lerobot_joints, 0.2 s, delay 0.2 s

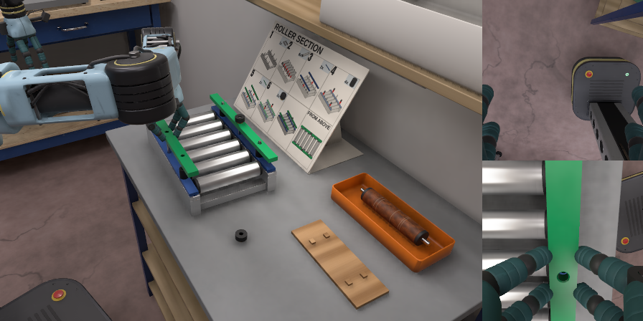R joints 103 55 -107 112 96 -81 -106, 438 -211 933, -2 1 -100, -95 31 2, 17, tips 19 -16 129, 19 17 130, -19 17 130, -19 -16 130. L joints 107 86 -96 137 -81 96 -39, 329 291 993, 0 0 -100, 0 -100 0, 112, tips 19 66 131, 19 -66 131, -19 -66 131, -19 66 131. Torso joints 677. Base. Camera -52 -954 1482, 57 57 -59, 71 -71 0
{"right_j1.pos": 103.1, "right_j2.pos": 55.2, "right_j3.pos": -107.3, "right_j4.pos": 112.3, "right_j5.pos": 95.5, "right_j6.pos": -81.2, "right_j7.pos": -106.4, "right_grip.pos": 15, "right_thumb_x.pos": 19.0, "right_thumb_y.pos": -15.7, "right_thumb_z.pos": 129.5, "right_index_x.pos": 18.6, "right_index_y.pos": 17.2, "right_index_z.pos": 130.4, "right_middle_x.pos": -18.6, "right_middle_y.pos": 16.9, "right_middle_z.pos": 130.3, "right_ring_x.pos": -18.6, "right_ring_y.pos": -16.1, "right_ring_z.pos": 130.1, "left_j1.pos": 106.9, "left_j2.pos": 86.1, "left_j3.pos": -96.2, "left_j4.pos": 136.8, "left_j5.pos": -81.5, "left_j6.pos": 96.4, "left_j7.pos": -38.9, "left_grip.pos": 100, "left_thumb_x.pos": 18.5, "left_thumb_y.pos": 66.1, "left_thumb_z.pos": 131.0, "left_index_x.pos": 18.6, "left_index_y.pos": -66.1, "left_index_z.pos": 131.0, "left_middle_x.pos": -18.6, "left_middle_y.pos": -66.1, "left_middle_z.pos": 131.0, "left_ring_x.pos": -18.6, "left_ring_y.pos": 66.1, "left_ring_z.pos": 131.0, "t1.pos": 677.5, "forward.pos": 0.0, "left.pos": 0.0, "turn_left.pos": 0.0}

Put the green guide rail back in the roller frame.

{"right_j1.pos": 101.6, "right_j2.pos": 55.0, "right_j3.pos": -107.9, "right_j4.pos": 112.3, "right_j5.pos": 94.1, "right_j6.pos": -79.8, "right_j7.pos": -106.1, "right_grip.pos": 2, "right_thumb_x.pos": 19.0, "right_thumb_y.pos": 11.4, "right_thumb_z.pos": 114.4, "right_index_x.pos": 18.6, "right_index_y.pos": -26.7, "right_index_z.pos": 96.5, "right_middle_x.pos": -18.6, "right_middle_y.pos": -26.0, "right_middle_z.pos": 97.4, "right_ring_x.pos": -18.6, "right_ring_y.pos": 25.8, "right_ring_z.pos": 99.0, "left_j1.pos": 106.9, "left_j2.pos": 86.1, "left_j3.pos": -96.2, "left_j4.pos": 136.8, "left_j5.pos": -81.5, "left_j6.pos": 96.4, "left_j7.pos": -38.9, "left_grip.pos": 100, "left_thumb_x.pos": 18.6, "left_thumb_y.pos": 66.1, "left_thumb_z.pos": 131.0, "left_index_x.pos": 18.6, "left_index_y.pos": -66.1, "left_index_z.pos": 131.0, "left_middle_x.pos": -18.6, "left_middle_y.pos": -66.1, "left_middle_z.pos": 131.0, "left_ring_x.pos": -18.6, "left_ring_y.pos": 66.1, "left_ring_z.pos": 131.0, "t1.pos": 677.5, "forward.pos": 0.1, "left.pos": 0.1, "turn_left.pos": 0.0}
